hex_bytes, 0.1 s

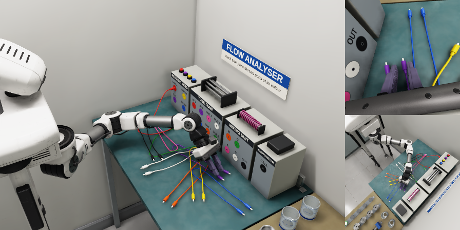R 183 993 996, 49 75 -45, -68 0 -73, 21. Base. Camera 1028, 0 58 81, 100 0 0

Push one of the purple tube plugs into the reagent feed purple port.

7E980383280B7FA800CE6800800800
